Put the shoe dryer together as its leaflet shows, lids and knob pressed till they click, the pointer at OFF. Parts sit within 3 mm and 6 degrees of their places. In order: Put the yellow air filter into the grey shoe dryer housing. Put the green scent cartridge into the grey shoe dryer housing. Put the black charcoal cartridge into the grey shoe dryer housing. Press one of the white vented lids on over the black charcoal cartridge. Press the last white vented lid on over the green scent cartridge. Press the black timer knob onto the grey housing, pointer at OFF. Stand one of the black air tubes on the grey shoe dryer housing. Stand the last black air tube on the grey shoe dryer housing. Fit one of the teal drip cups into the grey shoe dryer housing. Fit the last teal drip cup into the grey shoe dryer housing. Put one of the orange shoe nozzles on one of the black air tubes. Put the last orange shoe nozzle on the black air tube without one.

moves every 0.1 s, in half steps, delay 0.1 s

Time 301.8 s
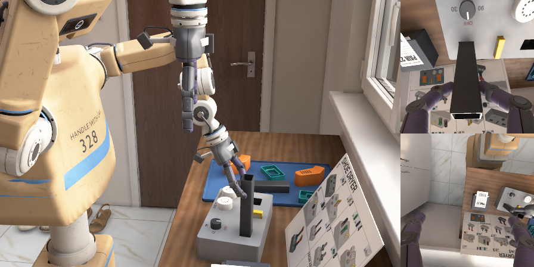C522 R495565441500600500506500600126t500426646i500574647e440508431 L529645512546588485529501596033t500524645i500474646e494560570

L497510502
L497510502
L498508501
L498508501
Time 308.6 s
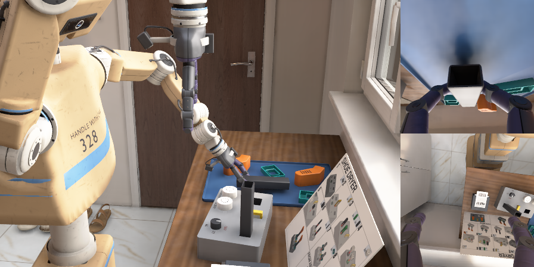C522 R495565442500600500506500600126t500426646i500574647e440508431 L542684600564576496509498600033t500524645i500474646e466592630

L497424488542554492500e488456516
L497428483546558492500e482470517
L497432479548560491500
L498436476548560491500
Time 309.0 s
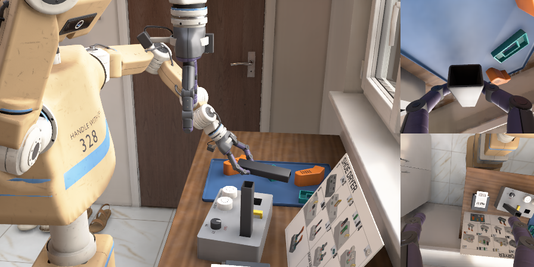C522 R495565442500600500506500600126t500426646i500574647e440508431 L542669597566575493545468583033t500524645i500474646e462583633

L498440473550560490500
L497444471549560488500
L498446469549558488500
L496448465549558488500
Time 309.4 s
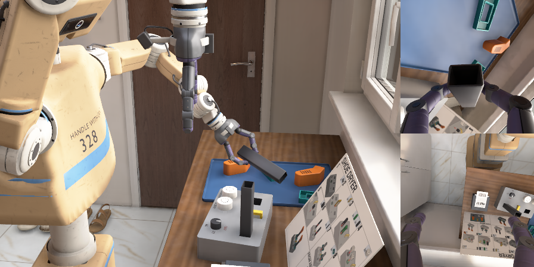C522 R495565442500600500506500600126t500426646i500574647e440508431 L542657592568573490570440540033t500524645i500474646e460578635

L497450463549558488500e511470491
L499452462550558487500
L498454460551558484500
L497458458549556485500
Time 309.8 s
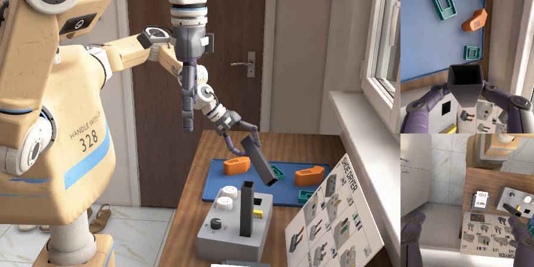C522 R495565442500600500506500600126t500426646i500574647e440508431 L542647584570571487569429485033t500524645i500474646e462572634

L497458455549556485500e516490488
L496460454551556484500
L496462449553556483500
L497464446550554483500
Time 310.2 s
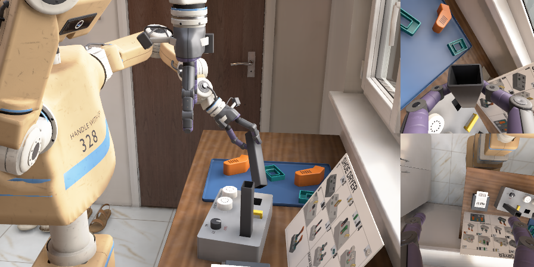C522 R495565442500600500506500600126t500426646i500574647e440508431 L542639575571569484545438435033t500524645i500474646e465569632

L497468442550554483500
L497472439552554482500
L494482434552554482500
L496492433549552481500e543478450
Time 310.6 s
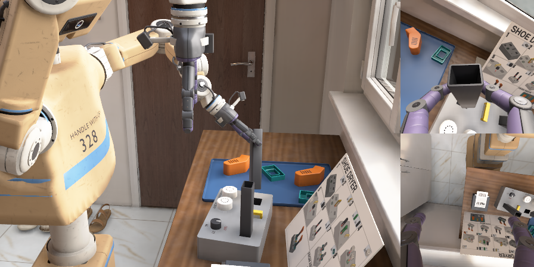C522 R495565442500600500506500600126t500426646i500574647e440508431 L542633563572566481506466406033t500524645i500474646e471564626

L496510445544544484500
L496522461534534487500
L496528477523524491500
L497524490512514493500
